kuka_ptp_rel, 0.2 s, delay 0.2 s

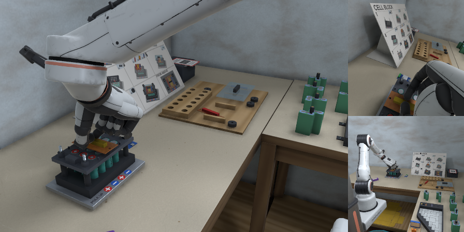R joints -21 19 101 -67 72 117, 679 74 97, 36 5 -93, 10 -100 -2, 0, tips 25 52 154, 26 80 157, 9 64 89, -14 61 80, -31 59 72. Torso joints 395. Base. Camera 173 497 469, 51 -74 -44, -83 -56 0

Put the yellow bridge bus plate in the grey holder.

PTP_REL {A1 0.01, A2 0.24, A3 0.14, A4 -0.05, A5 -0.33, A6 0.43}
